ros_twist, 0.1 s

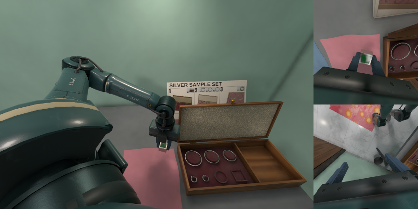R 276 -378 344, 0 0 -100, 0 100 0, 110. L 333 288 98, -1 1 -100, 52 -85 -1, 33. Base. Head 47 37. Camera 88 64 569, 54 59 -60, 74 -68 0

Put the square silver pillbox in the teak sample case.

right_twist: {linear: {x: 0.000, y: 0.000, z: 0.000}, angular: {x: 0.00, y: 0.00, z: 0.00}}
right_gripper: {position: 0.110}
left_twist: {linear: {x: 0.095, y: -0.223, z: 0.033}, angular: {x: 0.00, y: -0.02, z: 0.26}}
left_gripper: {position: 0.025}
cmd_vel: {linear: {x: 0.000, y: 0.000}, angular: {z: 0.00}}
head: {pan: 0.00, tilt: 0.00}
